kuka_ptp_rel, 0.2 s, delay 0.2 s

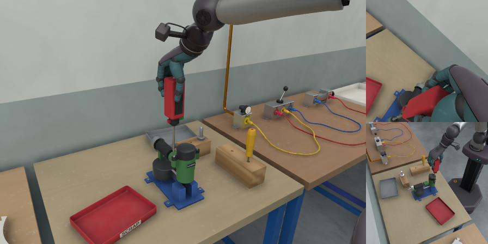R joints 8 18 7 85 -18 43 27, 623 -43 1215, 1 1 -100, 94 -34 0, 36, tips 15 21 124, 22 72 126, 4 72 125, -12 72 122, -27 68 109. Torso joints 749. Camera 234 522 1455, 48 -77 -42, -84 -53 2

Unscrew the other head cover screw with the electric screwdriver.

PTP_REL {A1 -0.05, A2 0.24, A3 -0.24, A4 1.19, A5 -0.30, A6 -1.42, A7 0.39}
GRIP(20.7)
